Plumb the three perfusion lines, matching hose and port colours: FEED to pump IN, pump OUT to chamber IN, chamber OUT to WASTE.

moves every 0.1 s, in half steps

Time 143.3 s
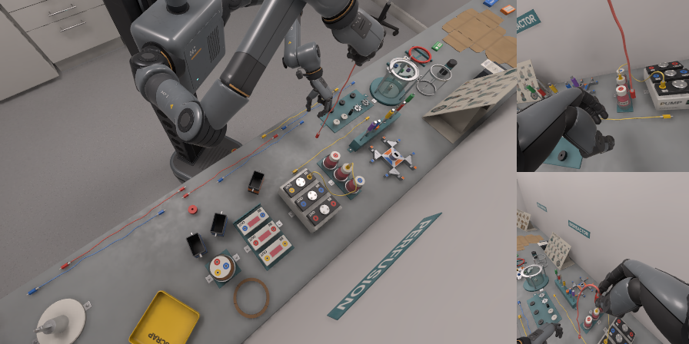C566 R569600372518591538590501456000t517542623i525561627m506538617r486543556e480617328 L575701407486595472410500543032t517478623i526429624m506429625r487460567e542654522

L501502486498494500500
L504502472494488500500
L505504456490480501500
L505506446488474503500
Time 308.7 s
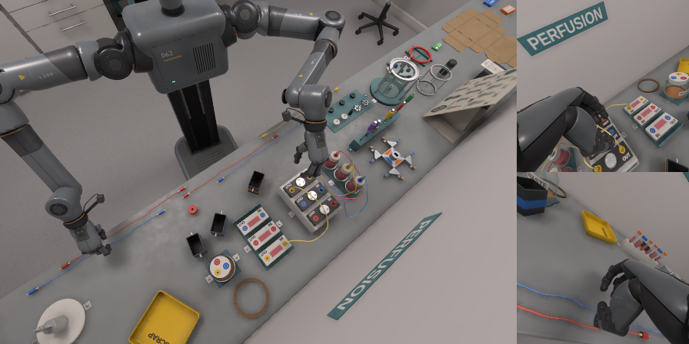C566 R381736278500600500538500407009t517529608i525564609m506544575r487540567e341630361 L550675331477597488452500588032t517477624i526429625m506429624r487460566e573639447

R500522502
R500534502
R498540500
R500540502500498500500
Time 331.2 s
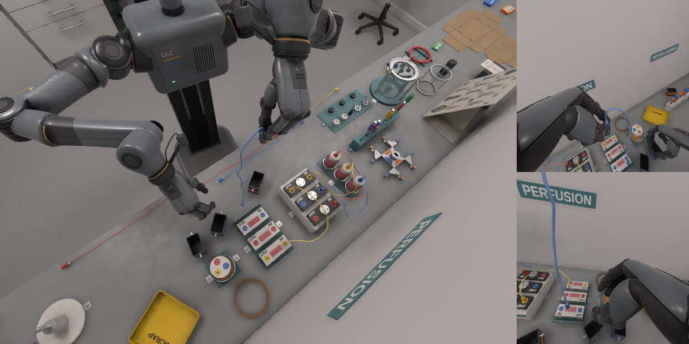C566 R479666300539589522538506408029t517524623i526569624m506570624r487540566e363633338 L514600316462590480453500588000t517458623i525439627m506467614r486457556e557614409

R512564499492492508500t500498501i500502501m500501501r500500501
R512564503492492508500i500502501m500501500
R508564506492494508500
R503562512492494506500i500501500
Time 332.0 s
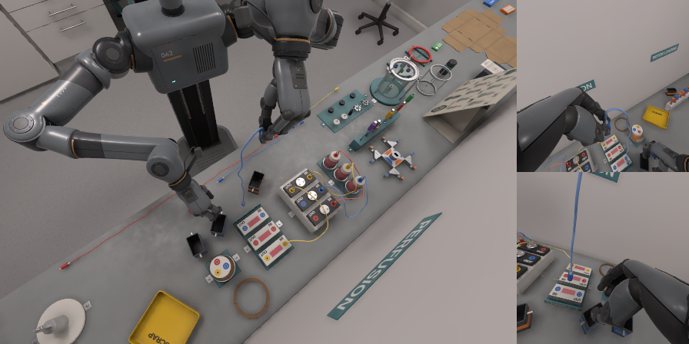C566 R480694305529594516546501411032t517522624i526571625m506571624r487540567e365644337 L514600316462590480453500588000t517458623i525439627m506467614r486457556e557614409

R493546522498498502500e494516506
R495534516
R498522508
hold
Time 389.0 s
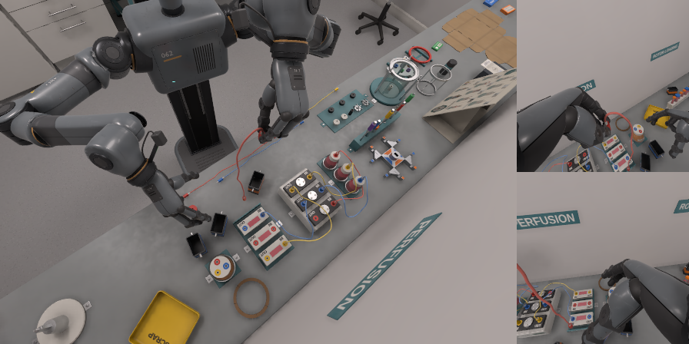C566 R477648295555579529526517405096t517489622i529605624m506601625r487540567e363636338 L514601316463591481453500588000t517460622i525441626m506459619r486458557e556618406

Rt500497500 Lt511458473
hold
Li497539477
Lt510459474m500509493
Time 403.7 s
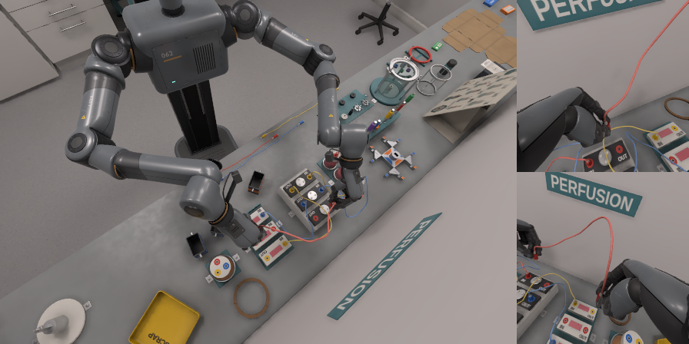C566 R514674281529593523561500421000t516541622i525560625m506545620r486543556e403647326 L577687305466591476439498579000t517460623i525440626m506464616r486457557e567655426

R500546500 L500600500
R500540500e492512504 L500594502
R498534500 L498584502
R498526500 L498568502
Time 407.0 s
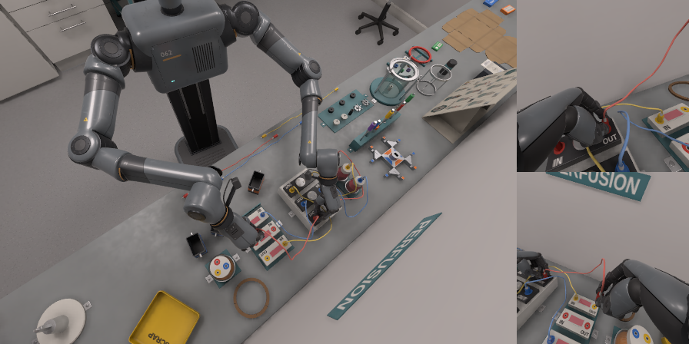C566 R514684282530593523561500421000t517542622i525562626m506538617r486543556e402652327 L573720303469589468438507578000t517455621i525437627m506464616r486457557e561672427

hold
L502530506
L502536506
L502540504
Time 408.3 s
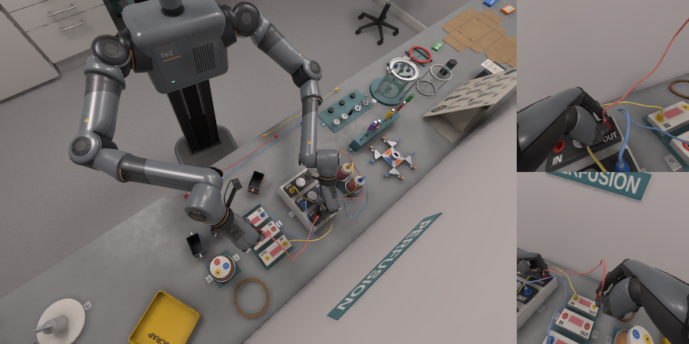C566 R514685282529593523561500421000t517542622i525562626m506538617r486543556e402652327 L573721303469590469438506578000t516454620i525436627m506464616r486457557e561672427

L500496500
L500496500
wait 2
Lt504478488i498521493m500504497
Lt500499500i500501500m500501500
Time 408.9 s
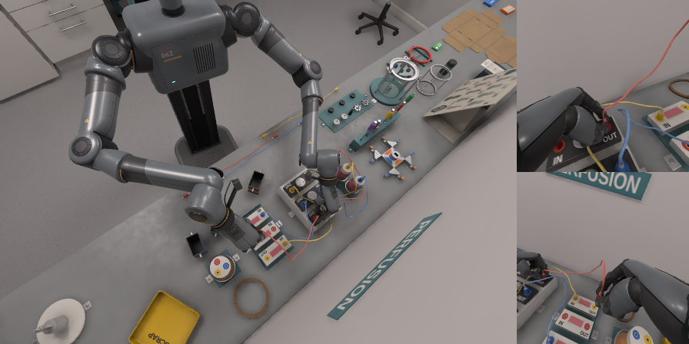C566 R514685281529593523561500421000t517542622i525562626m506538617r486543556e402652327 L573721303468590470438505579000t516455621i525436627m506464616r486457557e561672427

Lt500501500i500499500m500499500
Lt499501500i500499500m500498500
Lt499502499i500499499m500497500
Rt508539476i497461478 Li500499499m500496500
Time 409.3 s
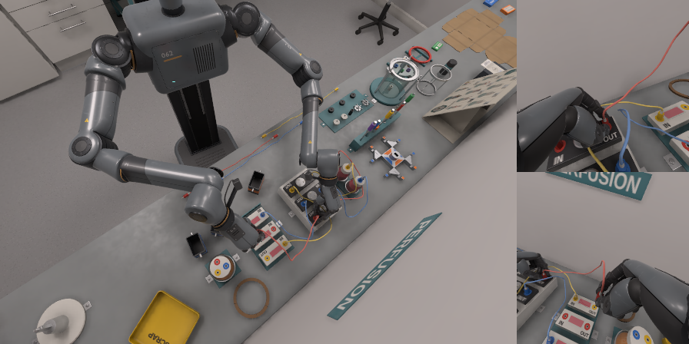C566 R514685282529593523561500421000t517542622i525562626m506538617r486543556e402652327 L573721303468590470438505579000t518457621i525433628m506462616r486457557e561672427

Lt498510501i500498498m500483505r500501504
Lt498518503i501495497m500479507r500501505
Lt498520503i501494497m500475508r500501505
Li500497499m500480505r500501505
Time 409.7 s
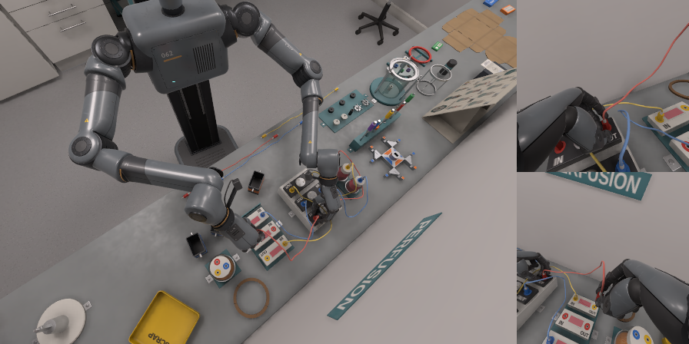C566 R514685281529593523561500421000t517542622i525561626m506538617r486543556e402652327 L573721303469590469438505579019t517471623i526429624m506443622r487459561e561672427

Lm500487503r500501505
Lm500493501
Li500501500
Li500501500
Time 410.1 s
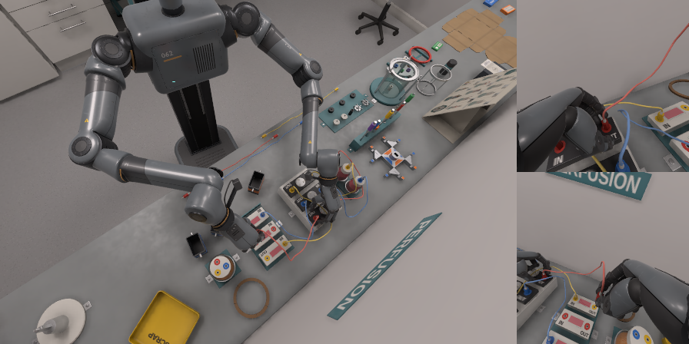C566 R514685281529593523561500421000t517542622i525561626m506538617r486543556e402652327 L573721303469590470438505579032t516477623i526428625m506430624r487460566e561672427

R502500502 Lm500499500
R504500504
R515502511 L502498502
R533506520500498498500 L504494504
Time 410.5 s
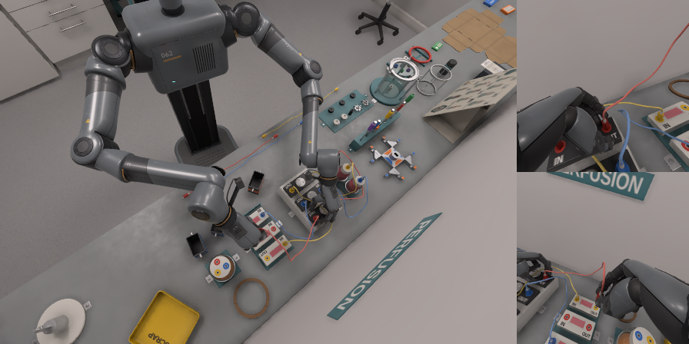C566 R517685283530593523561500421000t517542622i525561626m506538617r486543556e403652327 L573720303469590470438505579032t516477623i526429625m506429624r487460566e561672427

R550514531 L511486511
R560526538500500498500 L519476515
R554546533 L525464522
R537570522500500498500 L525452526
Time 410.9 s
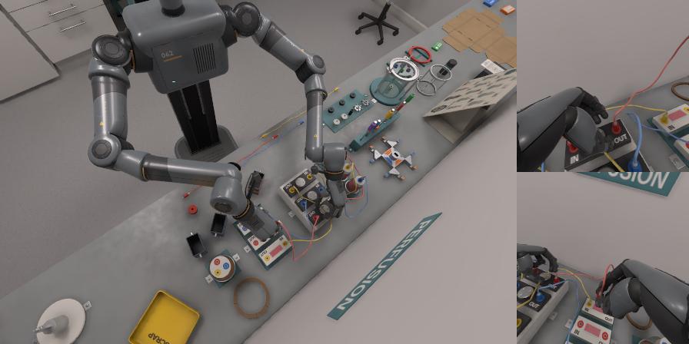C566 R529693290530592524562500421000t517542622i525561626m506538617r486543556e412656328 L578714307469590469438505578032t516477623i526429625m506429624r487460566e564669431

R519588511e513536513 L518446533502500500500e522466533
R506600504e507538514 L505444542504500498500e524464541
R500604500e507542516 L489444551506500498500e521466549
R498600500 L474446559508500498500e519466553
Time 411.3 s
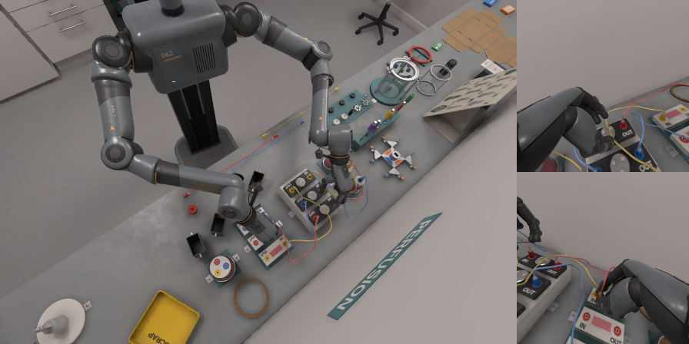C566 R530715291531592524562500421000t517542622i525561626m506538617r486543556e415664331 L578702317470591472438504578032t516477623i526429625m506429624r487460566e569662440

R498584500t508545468i497467484m500491493 L471450556508500498500
R500566500 L471460548508500500500
R500548500 L478470535506500500500
R500528500 L489484521
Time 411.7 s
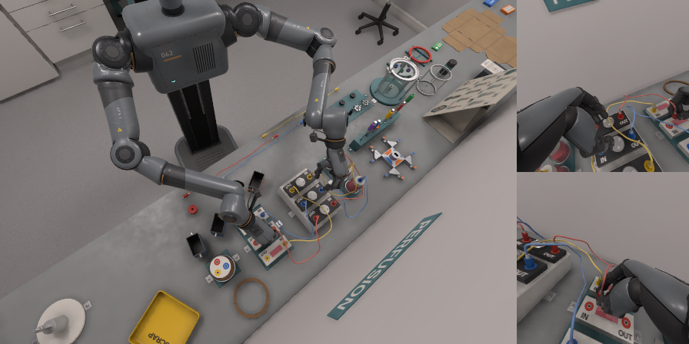C566 R530728291531592524562499421000t517545621i525564627m506539617r486543556e417671334 L573694327471593476438501578032t516477623i526429625m506429624r487460566e571656449

R500514500 L495492510
hold
hold
hold
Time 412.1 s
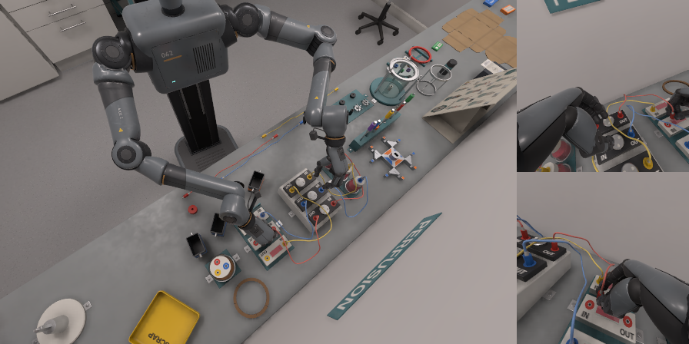C566 R530729291531592524562499421000t517545621i525564627m506539617r486543556e418671335 L572693328471593476438500578032t516477623i526429625m506429624r487460566e571655450

hold
hold
R500504504496500496500
R502506508494500492500t509542470i497463482
R505510512493500488500
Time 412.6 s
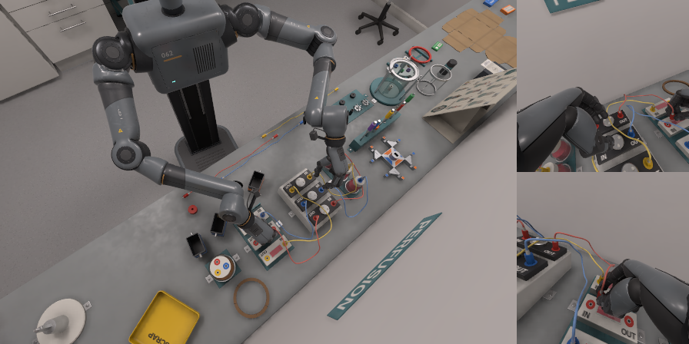C566 R530730292534591522562496421000t517545621i525564627m506539617r486543556e416673336 L572693328471593476438500578032t516477623i526429625m506429624r487460566e571655450

R507512516493500486500
R505512516493500488500
R503508510494500492500
R502504506
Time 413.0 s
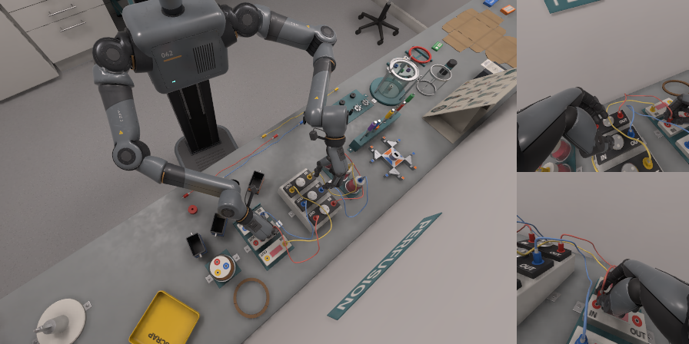C566 R532732295542589517561486422000t517546621i525564627m506539617r486543556e414679339 L572693328471593476438500578032t516477623i526429625m506429624r487460566e571655450

R500502502500500498500
hold
hold
hold
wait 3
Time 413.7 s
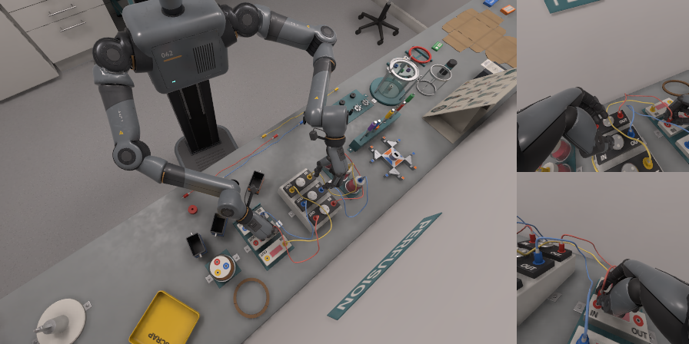C566 R532733295543589517561486422000t517546621i525565627m506539617r486543556e414680339 L572693328471593476438500578032t516477623i526429625m506429624r487460566e571655450

R502500502498500502500
R502502502494500502500
R502506500496500502500
R500508500
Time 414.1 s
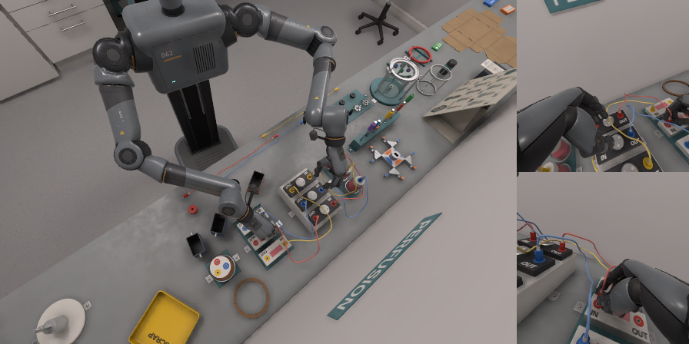C566 R532733295541590515561485422000t517546621i525565627m506539617r486543556e414680340 L572693328471593476438500578032t516477623i526429625m506429624r487460566e571655450

R500510500
R498516500
R498516502
R496522502
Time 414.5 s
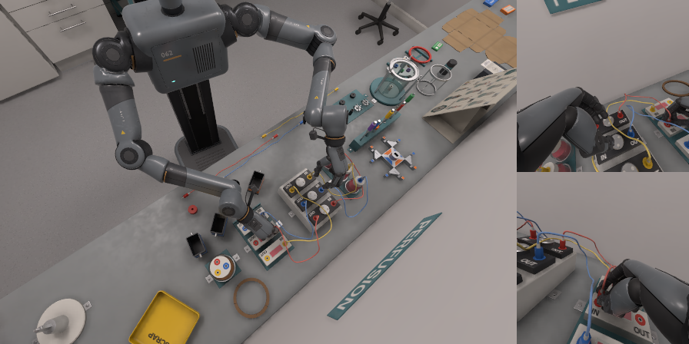C566 R532735295542590515561484422000t517547621i525565627m506539617r486543556e415681340 L572693328471593476438501578032t516477623i526429625m506429624r487460566e571655450

R496528502 L500502498
R496534500
R496538500
R496542498502502504500
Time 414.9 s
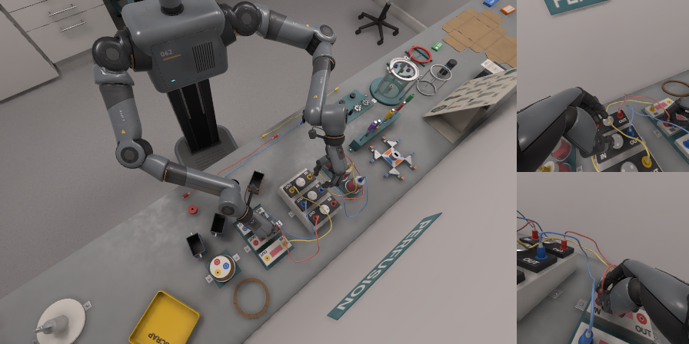C566 R532735296543589514561483423000t517548620i525566627m506538617r486543556e415682341 L572693328471593476438501578032t516477623i526429625m506429624r487460566e571655450

hold
hold
hold
hold
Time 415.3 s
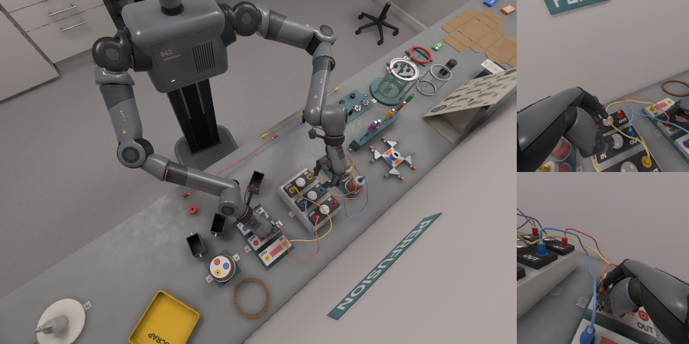C566 R532737296543589514561483422000t517548620i525566627m506538617r486543556e415683342 L572693328471593476438501578032t516477623i526429625m506429624r487460566e571655450

R496518494
R496512494
R495510490
R495512488
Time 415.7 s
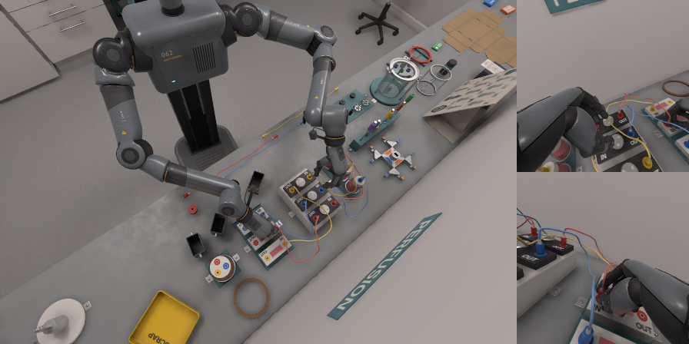C566 R532737296542589514561484422000t516548620i525566627m506538617r486543556e414683341 L572693328471593476438500578032t516477623i526429625m506429624r487460566e571655450

R495518490
R495526490
R495534490
R495540490
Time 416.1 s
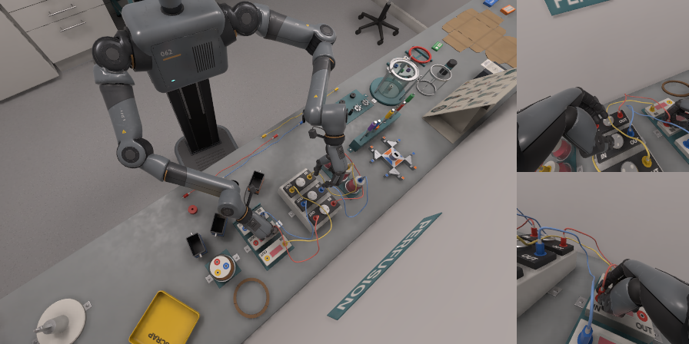C566 R532737296543589514561483423000t517548620i525566627m506538617r486543556e415683342 L572692329471593476438501578032t516477623i526429625m506429624r487460566e571655450

R495540490
hold
hold
R494536492
hold
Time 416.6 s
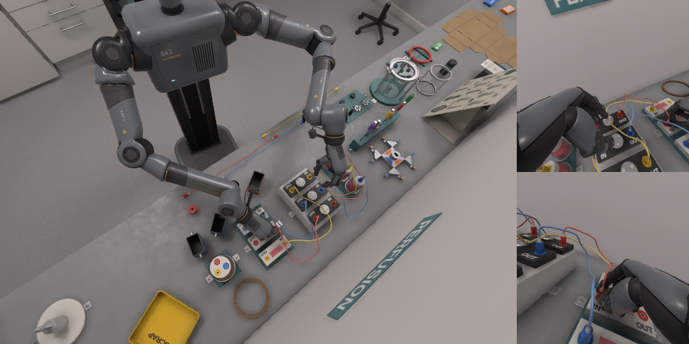C566 R532738295543589514561483423000t516548620i525566627m506538616r486543556e415683342 L572693329471593476438501578032t516477623i526429625m506429624r487460566e571655450

R493536490
R493538490
R493542490
R493544490
L504506492502500500500
hold
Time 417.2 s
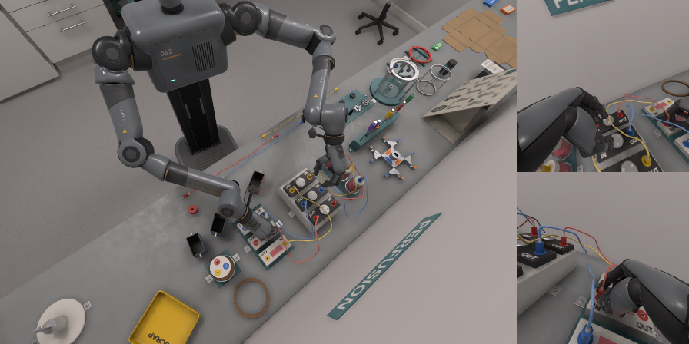C566 R532738295543589514561483423000t516548620i525566627m506538615r486543556e416683342 L572692329471593476438501578032t516477623i526429625m506429624r487460566e571655450

hold
R494534492502502504500e500502502 L505506490
R496524494500502502500
R498514496500500500500
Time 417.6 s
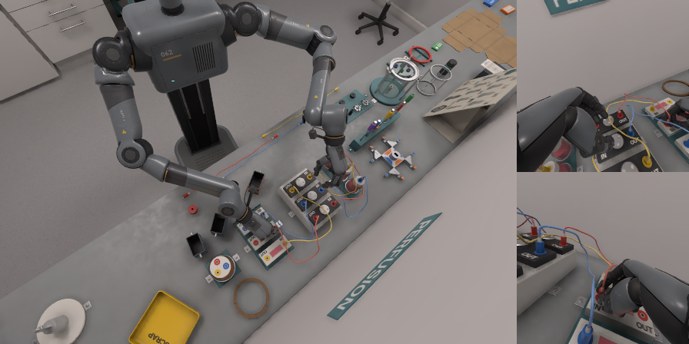C566 R532737295543589514561482423000t516548620i525566627m506538616r486543556e415682341 L572693328471593476438500578032t516477623i526429625m506429624r487460566e571655450

R498504500500500498500
R500502500
hold
hold
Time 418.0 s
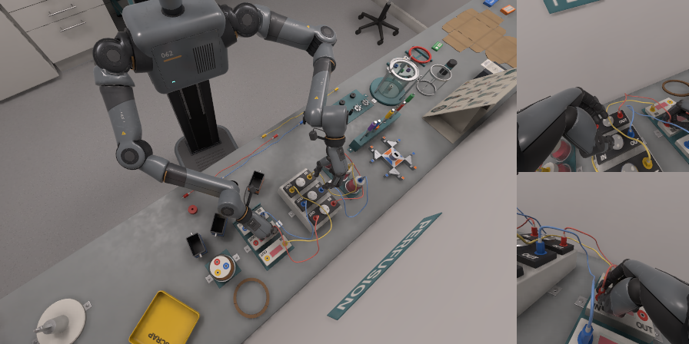C566 R532737296544589514561482423000t516548620i525566627m506538616r486543556e414683341 L572693328471593477438500578032t516477623i526429625m506429624r487460566e571655450

hold
Rt507531480i497470488m500493496
Rt502512495i499489498m500498499
Rt500499500i500501500m500501500
Ri500501500
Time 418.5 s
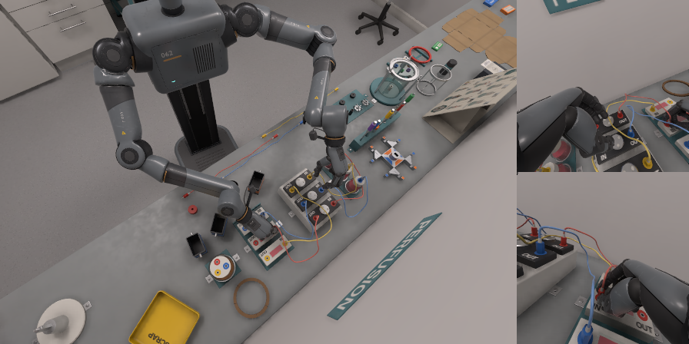C566 R532737296544589514561482423000t517546621i525568628m506538616r486543556e414683341 L572693328471593477438500578032t516477623i526429625m506429624r487460566e571655450

Rt499499499i500501499m500502500
Rt498498499i500500499m500503500
Rt498494501i500502499m500510503r500499502
Rt499486503i500502498m500520507r500499505
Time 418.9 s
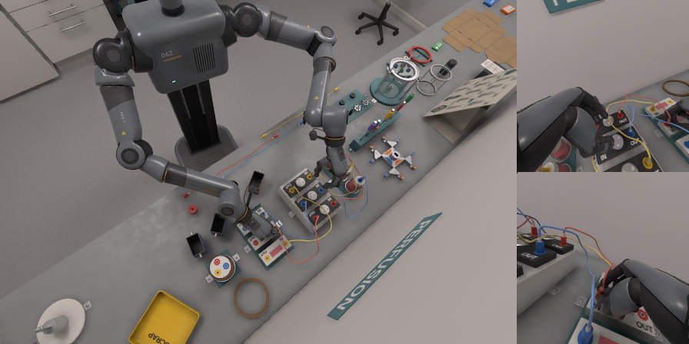C566 R532738296544589514561482423000t518546620i526570627m506540615r486543557e414683342 L572693328471593477438500578032t516477623i526429625m506429624r487460566e571655450

Rt499484503i500500497m500522508r500499505
R500502500t499485503i500498498m500520508r500499505
Rt499488502i500496499m500513504r500499505
Rt498489502i500495500m500510503r500499505
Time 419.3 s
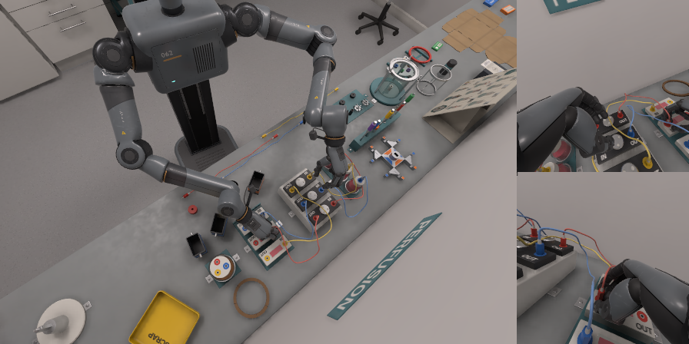C566 R532737295544589513561482423014t519535622i526570624m506560622r487541563e414683342 L572693328471593477438500578032t516477623i526429625m506429624r487460566e571655450

Rt497489502i499495500m500509503
Rt498494502i500499500m500504502
Rt499505500i500496499m500495499r500500499
Rt500515496i499493498m500489497r500500497
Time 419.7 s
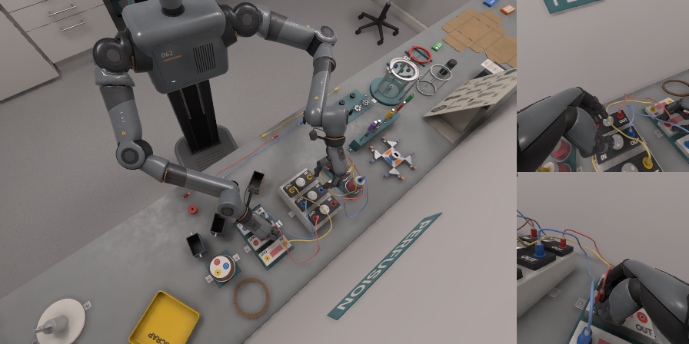C566 R532737295544589513561481423018t518533622i525568625m506567625r487541566e414683341 L572693328471593477438500578032t516477623i526429625m506429624r487460566e571655450

R500508500502500504500t501520493i499489497m500486495
R504498496506500508500t501513495i499491497m500491497r500500497
R504488494509500513500t499484504i500499501m500505502r500500503
R504480494509502515500t499481504m500507502
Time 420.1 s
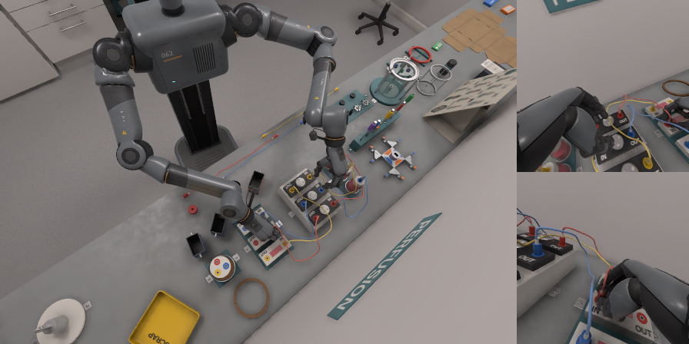C566 R533736295539590517562488422005t517540621i525565624m506559623r487540563e416679339 L572693328471593477438500578032t516477623i526429625m506429624r487460566e571655450

R506474492509502515500t500481504
R506476494509500513500t500493501m500502501r500500501
R506480494507500510500t500501500e521466487
R502490496504500506500t500504500
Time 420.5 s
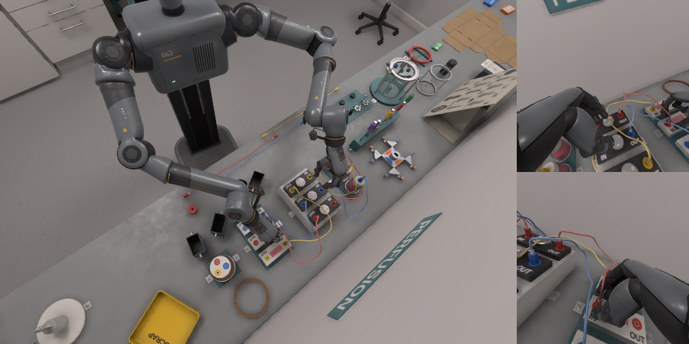C566 R534731293531592523562499421024t517525624i525565625m506566625r487540567e421672336 L572693328471593477438500578032t516477623i526429625m506429624r487460566e571655450

Rt500504500
hold
R500498500500500500500
hold
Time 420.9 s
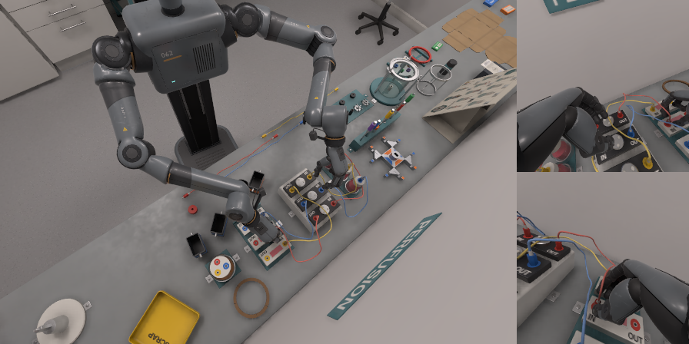C566 R533731293530593523562500421020t517529624i525565625m506565625r487540567e421671336 L572693328471593477438500578032t516477623i526429625m506429624r487460566e571655450

hold
hold
R500500502m500499500
Rt500495500i500505500m500504500 L496490506500504498500
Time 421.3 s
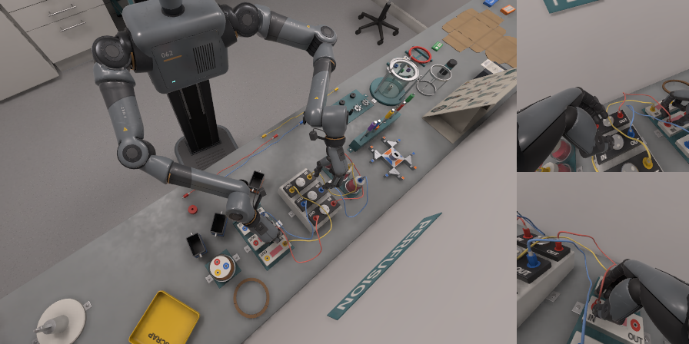C566 R534731293530593523562500421020t517529624i525565625m506565625r487540567e421671336 L572693328471593477438500578032t516477623i526429625m506429624r487460566e571655450

Rt500494500i501507500m500506500 L491480513502506496500
L487462523504510494500
L482446531506514492500
R496496498 L478438537507518490500
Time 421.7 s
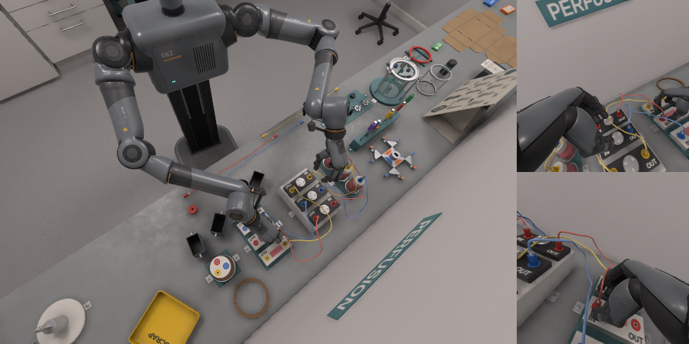C566 R534731293530593523562500421032t517523624i526571625m506571625r487540567e421671336 L570685332473595481444501583032t516477623i526429625m506429624r487460566e572650453

R492490494 L478440537506518492500
R487480489 L484452527506512494500
R481470485 L489468517504508496500
R475456480 L494486508
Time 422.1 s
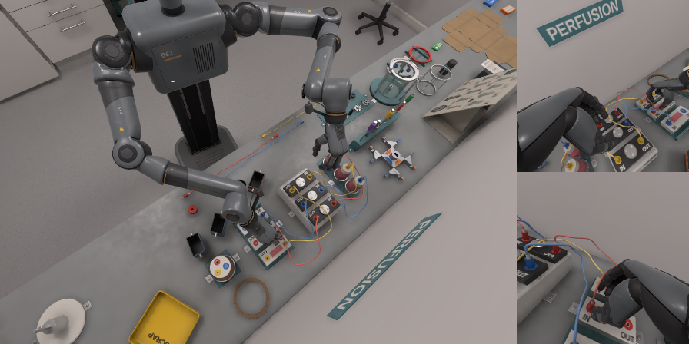C566 R531727291530593523562500421032t517523624i526572625m506571625r487540567e418669334 L566675339477596487453500588032t516477623i526429625m506429624r487460566e573643457

R471444476 L500496502502502500500
R473430480
R479418487
R478414493500500502500e473460482
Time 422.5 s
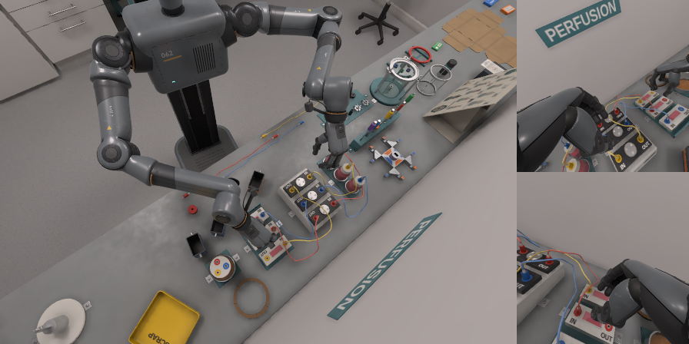C566 R525712287530593523561500421032t517523624i526572625m506571625r487540567e412663330 L566675339477597489454499589032t516477623i526429625m506429624r487460566e573642457

R472418498500502502500e469458482
R456428503500504502500
R438438506498506504500 L498498500
R423446507498508506500
